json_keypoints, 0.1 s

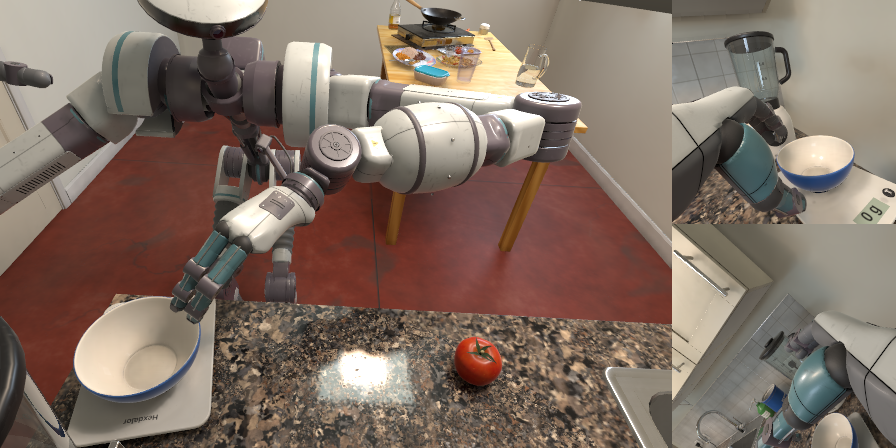R 607 -133 1268, 28 96 -8, 96 -27 11, 119, tips 21 -14 152, 30 130 154, 6 130 155. L 667 100 1039, 37 -52 -77, -85 14 -51, 86, tips 21 -5 153, 30 -111 155, 6 -111 155. Camera 1022 256 1453, -77 1 -63, -3 100 5
{"right": {"points": [572.9, -248.0, 1277.9, 540.4, -114.3, 1260.3, 673.2, -152.2, 1276.1], "thumb": [21.3, -13.6, 151.9], "index": [29.9, 129.6, 153.6], "middle": [5.7, 130.2, 154.5]}, "left": {"points": [622.2, 161.8, 1131.5, 621.6, 107.1, 1012.3, 711.8, 91.9, 1065.9], "thumb": [21.1, -4.8, 153.4], "index": [30.4, -111.2, 154.7], "middle": [6.1, -111.2, 154.6]}}

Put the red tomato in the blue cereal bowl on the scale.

{"right": {"points": [573.1, -247.9, 1277.8, 540.7, -114.2, 1260.2, 673.5, -152.2, 1275.9], "thumb": [21.2, -13.5, 151.9]}, "left": {"points": [626.2, 217.6, 1130.8, 627.7, 156.7, 1014.5, 722.1, 158.0, 1063.9], "thumb": [21.2, -4.5, 153.3], "index": [30.3, -111.5, 154.7], "middle": [6.2, -111.4, 154.6]}}
